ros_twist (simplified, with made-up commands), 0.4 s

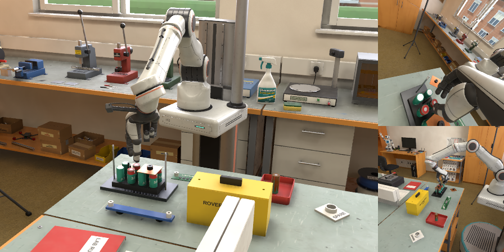R 610 101 120, 0 -2 -100, -70 -71 2, 24, tips 21 44 176, 34 89 178, 9 89 178, -14 57 93, -30 55 82. Base. Camera 1650 927 686, -81 -48 -33, -52 85 2

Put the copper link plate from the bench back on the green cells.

twist: {linear: {x: 0.000, y: 0.001, z: 0.118}, angular: {x: 0.00, y: 0.00, z: 0.00}}
gripper: {position: 0.023}
thumb: {thumb_x: 0.000, thumb_y: 0.000, thumb_z: 0.000}
index: {index_x: 0.000, index_y: 0.000, index_z: 0.000}
middle: {middle_x: 0.000, middle_y: 0.000, middle_z: 0.000}
ring: {ring_x: 0.000, ring_y: -0.001, ring_z: 0.003}
little: {little_x: 0.001, little_y: 0.002, little_z: 0.004}
cmd_vel: {linear: {x: 0.000, y: 0.000}, angular: {z: 0.000}}
